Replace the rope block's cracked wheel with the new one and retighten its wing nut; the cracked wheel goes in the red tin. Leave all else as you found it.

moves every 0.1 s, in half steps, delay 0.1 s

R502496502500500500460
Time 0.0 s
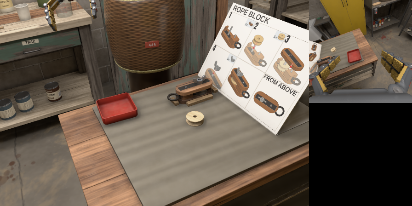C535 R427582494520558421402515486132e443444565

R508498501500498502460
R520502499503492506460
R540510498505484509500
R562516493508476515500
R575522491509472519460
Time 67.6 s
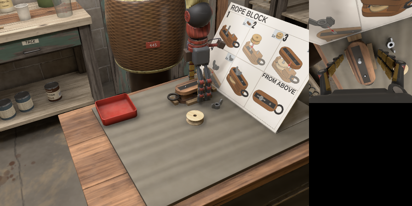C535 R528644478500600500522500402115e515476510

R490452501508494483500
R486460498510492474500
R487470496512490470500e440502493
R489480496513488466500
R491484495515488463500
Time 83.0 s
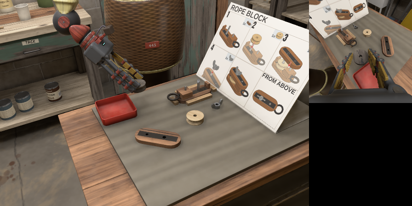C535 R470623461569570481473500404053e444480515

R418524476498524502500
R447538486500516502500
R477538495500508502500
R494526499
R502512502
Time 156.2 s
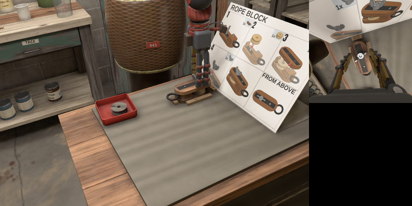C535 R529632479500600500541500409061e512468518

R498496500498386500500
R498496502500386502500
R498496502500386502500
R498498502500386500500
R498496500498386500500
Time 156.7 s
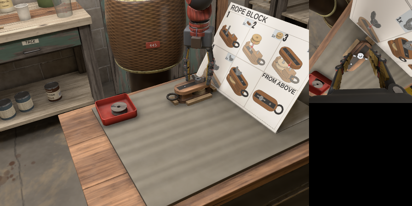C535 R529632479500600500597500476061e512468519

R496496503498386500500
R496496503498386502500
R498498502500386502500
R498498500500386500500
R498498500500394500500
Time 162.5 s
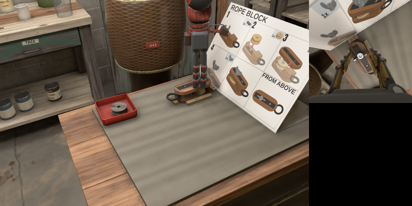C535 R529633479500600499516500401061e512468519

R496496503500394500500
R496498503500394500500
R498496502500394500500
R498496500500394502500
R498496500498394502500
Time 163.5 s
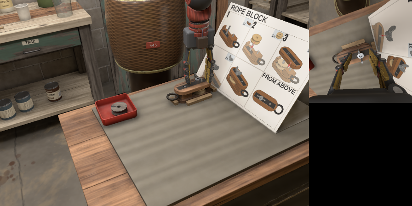C535 R529632479500600500598500519061e512468518

hold
hold
R498496502500500500460
R496496503500500500460
R496498503500500500460
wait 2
R498496500500500500460
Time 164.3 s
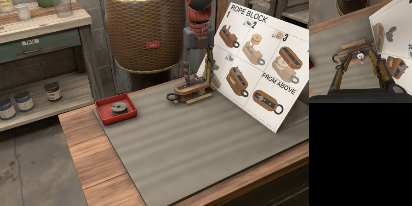C535 R529633479500600500598500520059e512468518

R498496502500500500460
R498496502500500500460
R498496502500500500463
hold
hold
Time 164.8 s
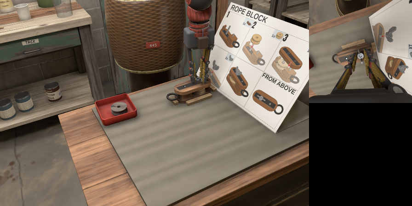C535 R529633479500600500598500520020e512468518

hold
hold
hold
R498496500498520498500
R498496500500556498500
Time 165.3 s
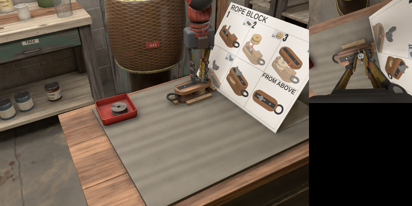C535 R529633479500600500598500519020e512468518

R498496502500582498500
R498498502500592498500
R498498502500594498500
R496496503500594498500
R496496503500594498500
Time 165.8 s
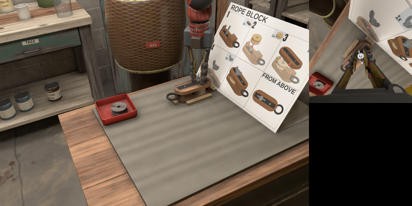C535 R529633479500600500586500449020e512468518

R496496503500594498500
R496498503500586498500
R496498503500572498500
R496498503500562498500
R498498502500556500500
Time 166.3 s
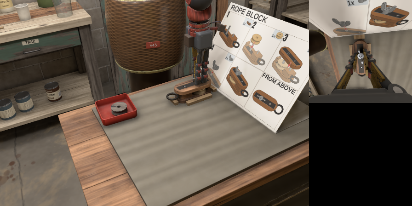C535 R529633479500600500530500404020e512468518

R498498502500556500500
R496498503500556500500
R496496503500556498500
R496496503500556500500
R496496503500544500500
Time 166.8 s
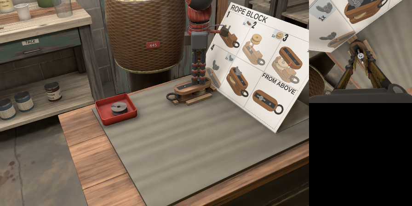C535 R529633479500600500481500402020e512468518

R496498503500524500500
hold
hold
R496496503500502500540
R496496503500500500540
R496496503500500500540
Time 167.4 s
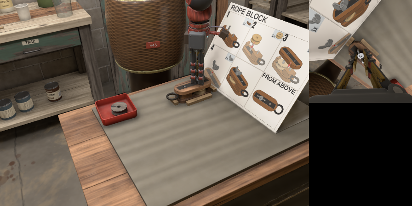C535 R529633479500600500468500405020e512468518

R496496503500498500540
R498498502500498500540
R500498500498498500540
R500498500498500500540
R498492502500502500540
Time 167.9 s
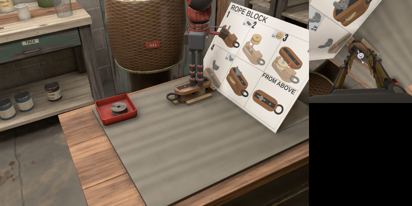C535 R529633479500600500469500405053e512469518

R496478503500504498538
R496460503500504498500
R493430505497504494500
R487410510496502488500
R480410515492500477500
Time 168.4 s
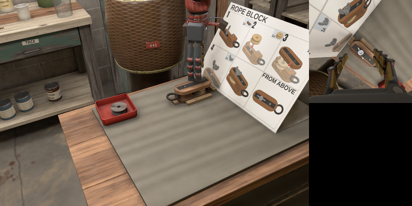C535 R528621479504600498466499406090e507459526

R471426523491500469500
R465442525489500465500
R467450525489500465500
R468454527489500465500
R470452527488500463500e445500565
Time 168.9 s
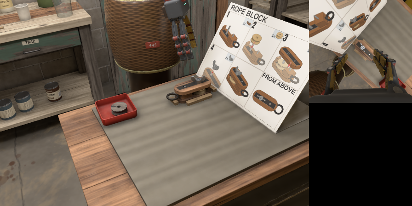C535 R521606486533594488466500406090e489453548

R470452527488500461500
R469454523488500461500
R473462522489498467500
R479468519492498475500
R488480512496500486500
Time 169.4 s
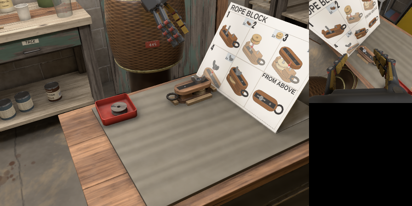C535 R515596491559578479467500406090e480454562

R495490505499500494500
hold
hold
hold
hold
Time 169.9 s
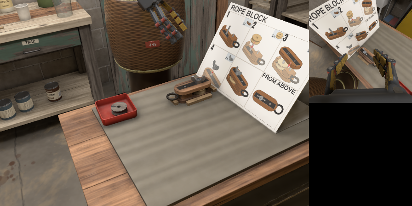C535 R515595491561577479467500406090e480454562

hold
hold
hold
hold
hold
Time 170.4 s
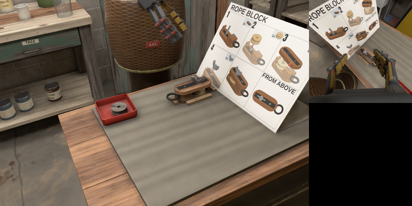C535 R515595491561577479467500406090e480454562

hold
hold
hold
hold
hold
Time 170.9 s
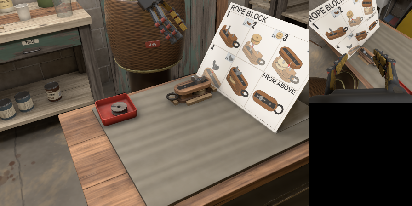C535 R515595491561577479467500406090e480454562

done
